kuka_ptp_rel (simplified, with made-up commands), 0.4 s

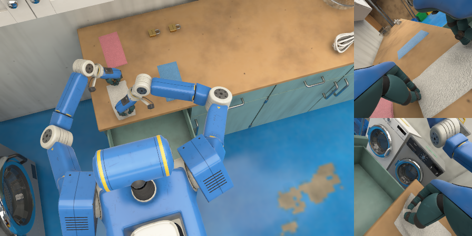R joints 55 42 -57 104 88 -63 -33, 476 12 869, 0 1 -100, -9 100 1, 1, tips 15 34 123, 17 56 125, 7 44 64. L joints 59 27 -41 65 83 -74 -50, 641 26 869, 0 1 -100, -9 100 1, 0, tips 15 -39 125, 17 -50 125, 7 -44 72. Torso joints 577. Base. Camera -118 -62 2302, 33 -9 -94, -28 -96 0

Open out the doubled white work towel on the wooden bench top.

R: GRIP(0.0)
L: PTP_REL {A1 0.25, A2 -0.03, A3 0.01, A4 0.34, A5 0.36, A6 -0.67, A7 -0.32}
L: SET_thumb({thumb_x 0.0, thumb_y 5.8, thumb_z 0.7})
L: SET_index({index_x -1.3, index_y -7.9, index_z 2.2})
L: SET_middle({middle_x 0.4, middle_y 0.1, middle_z 2.0})
